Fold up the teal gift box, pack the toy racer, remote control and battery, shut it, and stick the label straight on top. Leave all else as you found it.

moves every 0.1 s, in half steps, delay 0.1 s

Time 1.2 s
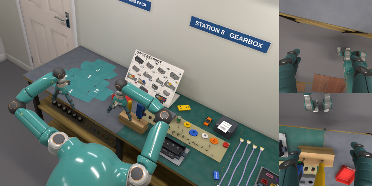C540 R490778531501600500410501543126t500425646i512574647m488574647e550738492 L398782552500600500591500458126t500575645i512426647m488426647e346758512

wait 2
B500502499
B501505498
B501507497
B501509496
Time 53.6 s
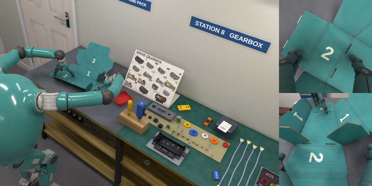C540 R439809639426561527535500594126t500398626i512601629m488601629e466763553 L370812663496597525600502505125t500572646i512429647m488430647e298760655

R465506492500492500500
R469500474500504500500
R474498473500512500500e521480449
R476500484500516500500
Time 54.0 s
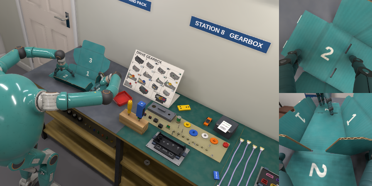C540 R432810636426562526533499594126t500398626i512602629m488601629e468761547 L370812663496597525600502505125t500572645i512429647m488429647e298760655

R479502498500520500500
R481502507499520501500
R491500511500514503500
R501498516503504506500 Lt500489503
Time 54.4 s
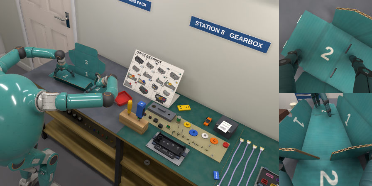C540 R428810636430561537546500589126t500398625i512602629m488601629e469760542 L370812663496597525600503505125t500572645i512429647m488429647e298760655

R501496516505502511500
R500496511510504519500i500501499
R498494507512504521500
R498494507512504521500e496542484
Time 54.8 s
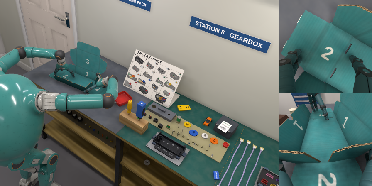C540 R428809637426554540547500588126t500398625i512602629m488601629e469763542 L370812663496597525600503505126t500572645i512429647m488429647e298760655

R500496506511506520500
R503500506508506517500e495544486
R503500506505504511500
hold
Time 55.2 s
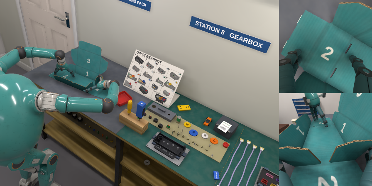C540 R428807638420540545549499587126t500398625i512602629m488601629e468771539 L370812663496597525600503505126t500572645i512429647m488429647e298760655

hold
Rt500501500 Lt500489504
Rm500495503
R503502503i500501500m500487508
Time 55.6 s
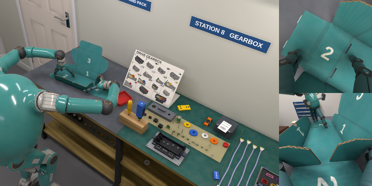C540 R428807638419537546549499587126t500398625i512602629m488601629e468773538 L370812663496597525600503505126t500572645i512429647m488429647e298760655

Rt500499500i500500501m500487509e499506499
Ri500499501m500488508 Lt500489503
Rt500501502i500497502m500497502
Rt500508506i500495503m500499499
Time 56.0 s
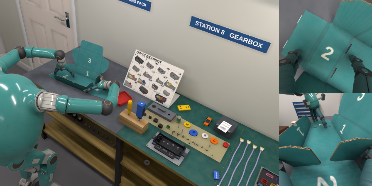C540 R429807638420537546550499587126t500397625i512603628m488590637e468773538 L370811663496597525600502505125t500572646i512429647m488430647e298760655

Rt500514510i500492506m500495502
Rt500511508i500495504m500496502
Rt500504503i500497502
Rt500499500i500499500 Lt500490503
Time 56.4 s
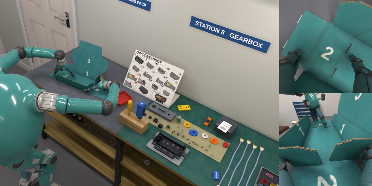C540 R429807638419537546550500587126t500406631i512598632m488588637e468773538 L370811663496597525600502505125t500572646i512429647m488429647e298760655

R500504503t500499500m500496502e497512497
Rt500501501i500499501e497516497
R501504501i500498501m500496503 Lm500522506
Re497510497
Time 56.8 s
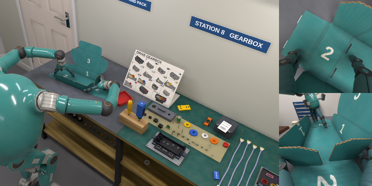C540 R429807638420537546550499587126t500404630i512598632m488588637e467775538 L370811663496597525600503505125t500572646i512429647m488430647e298760655

Rm500495503 Lt500490502m500522505
R501504501t500503502m500494503
R504504501
Ri500499501m500494503
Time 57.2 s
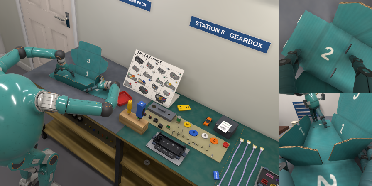C540 R429807638420537546550499587126t500405631i512596632m488587638e467776537 L370812663496597525600503505126t500573645i512429647m488430647e299760655

Ri500496503
Ri500495504
R501502501t500503502i500495503m500494503 Lm500521504
Rm500493503 Lt500489504
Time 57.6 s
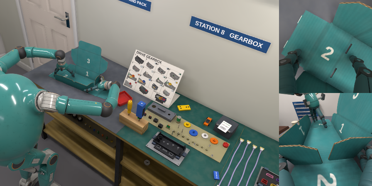C540 R430807637420537546550499587126t500405631i512594634m488586639e467776537 L370812663496597525600503505126t500573645i512429647m488430647e299760655

Rt500504503i500496502m500493503
Rt500504503i500496502m500493503
Rt500506504i500495503m500491504
Rt500506504i500495503m500490505
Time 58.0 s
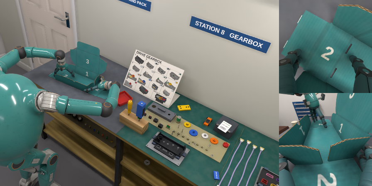C540 R430807637420537547550499587126t500407633i512590636m488584640e467776537 L370812663496597525600503505126t500573645i512429647m488430647e298760655

R501502501t500506504i500495503m500490505 Lm500521504
Rt500506504i500495503m500489506
Rt500507504i500494502m500487505
R501504501499500501500t500507505i500494503m500486506
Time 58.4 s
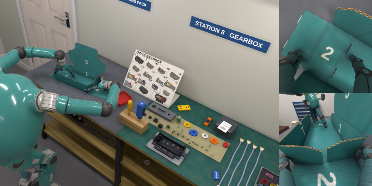C540 R430807637420537546550499587126t500411635i512586639m488582641e467776537 L370812663496597525600503505126t500573645i512429647m488430647e298760655

Rt500508505i500494502m500484506 Lm500520504
Ri500493503m500485506
R500504503t500509505i500492504m500484506 Lm500520505
Ri500492504
Ri500492504 Lm500520504
R497504503497500497500i500491504 L496506499t500488501i500509500m500515501
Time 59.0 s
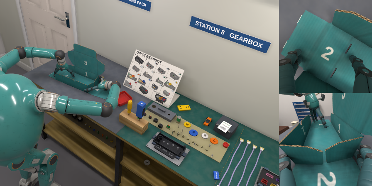C540 R430807637420537547550499587126t500411636i512581641m488580642e467776537 L370812663496597525600502505126t500572646i512429647m488429646e298760655

R497504503495500491500i500490504 L496470499t500487500i500511499m500514500
R497504503495500491500 L499438504496488490500i500511500m500511500
L500418508493468473500t500494499i500511499m500510499
L498422510491456464500t500495500i500512500m500511500
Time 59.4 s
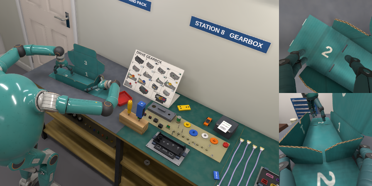C540 R430807637422542546550499586126t500410636i512580642m488579643e468774537 L370801663502598521599494515097t500559646i512443647m488446647e295756655

Ri500490504m500487505 L500424511489452463500t500495500i500512500m500511498
L504432516489452463500t500493500i500512496m500512492
Ri500489505m500488505 L511442523489454466500t500492500i500512491m500512487
L525464540491458476500t500491500i500513485m500512487
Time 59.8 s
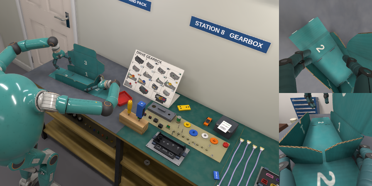C540 R430807637422542546550499586126t500410636i512580642m488579643e468774537 L371787666519596518585474546076t500553646i512457644m488461642e289753656

L541490560492464486500t500491495i500510488m500504493
Rt500511506i500487505 L548516567493474493500t500491492i500504493m500503496
L540534567t500492489i500502498
L526534553t500491490i500499500m500499500
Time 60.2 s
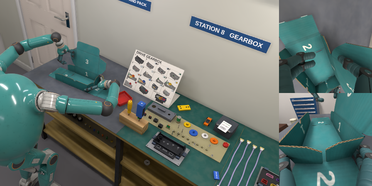C540 R430807638422542546551499586126t500410636i512581641m488579643e468774537 L380786678524595518570470565052t500538640i512469631m488469632e294753656

Rt500511506i500483506m500488504 L515520527t500489497i500507498m500506498
L500496494t500486498i500512495m500512495
L485474462t500484496i500515494m500515493
L471472444499502501500t500491494i500508497m500509497
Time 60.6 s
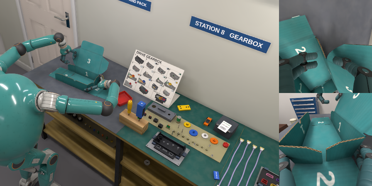C540 R430807638422542546551500586126t500410635i512581641m488579643e468774537 L381787681525595518569469565029t500523633i512477628m488477628e298754655

L462486440497504500500t500511499i500491504m500491504
Ri500487505 L443514458490512498500t500518500i500487505m500487505
L420544486485522495500t500513500
L423560533478530491500t500504500
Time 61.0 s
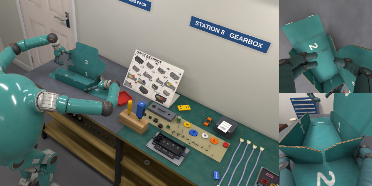C540 R430807638422542546551499586126t500410635i512579642m488579643e468774537 L369789671528595511574472561043t500532629i512471631m488471630e283757656

L448558581473534490500
L495554593475534488500
L541556569479532487500
L549542536487522490500
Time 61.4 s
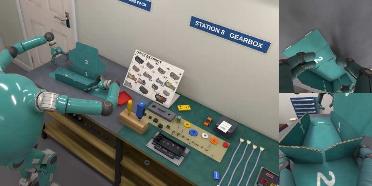C540 R430807638422542546551499586126t500410636i512579642m488579643e468774537 L365799686535593488584475548045t500532630i512469631m488470631e280762655

L527518513496510496500
L507502502
hold
Rm500490504
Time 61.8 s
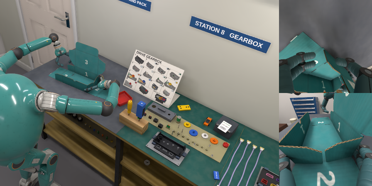C540 R430807638422542546551499586126t500410635i512579642m488579643e468774537 L370803688537591482586474543045t500532630i512469631m488470631e289764655

hold
hold
L499500499
hold
hold
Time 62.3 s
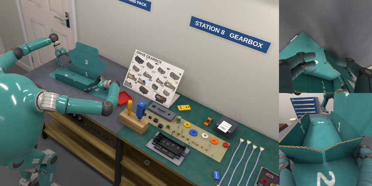C540 R430807638422542546551499586126t500410636i512579642m488579643e468774537 L370803688537591482586474543045t500532630i512469631m488470631e289764655

L503504497
L514526483503504500500
L522548468507508502500
L508544453517518503500
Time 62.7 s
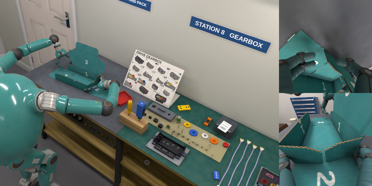C540 R430807638422542546551499586126t500410636i512579642m488579643e468774537 L372808684536592483588473540045t500532630i512469631m488470631e289767655

Rm500491503 L491524450528528503500
L484510463534530506500
L489506477534528509500
L495502489534528509500t500499499
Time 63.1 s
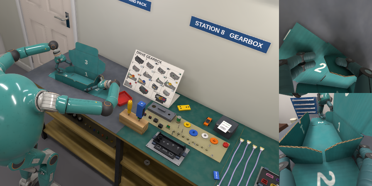C540 R430807638422542546550499587126t500410635i512579642m488579643e468774537 L370811677531595496594470518045t500532630i512469631m488470631e283768655

L496502493534528509500
L499502493534528512500
L502502490535528513500
L503502492534528515500
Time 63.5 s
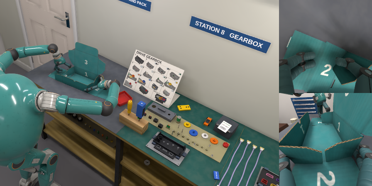C540 R430807637422542546550499587126t500410635i512579642m488579643e468774537 L369812676525596514597476492044t500531629i512469631m488470631e282766655

L503502492534528515500
L507502487534528518500
L513504485535528516500
L536506474531522509500t500502501
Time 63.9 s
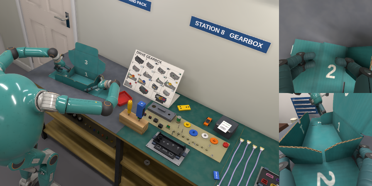C540 R430807637422542546550499587126t500410635i512579642m488578643e468774537 L369812675520592533594491468043t500530629i512469631m488470631e283764655

Rt500515509i500483507m500489505 L557504470528514501500
L567502477523510498500
L569500491518506496500
L568500510511504497500t500501500
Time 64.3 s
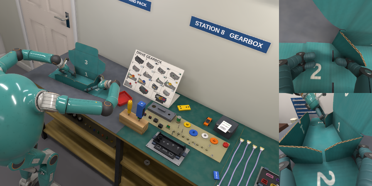C540 R430807637422542546550499587126t500409636i512579643m488578644e468774537 L383812670524584549590499457045t500532630i512469631m488470631e295765654

L562500521507502499500
L538500519
L510500507
L469500491
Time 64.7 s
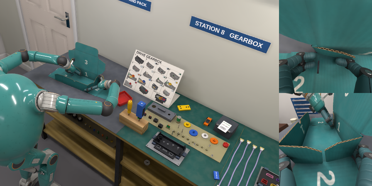C540 R430807637422542546550499587126t500409636i512579643m488578644e468774537 L391812673525582552590500456045t500532630i512469631m488470631e303765653

Rt500515508m500490504 L432502479
L415502493494498500500
L415502515489496503500t500499500
L416502537483494505500
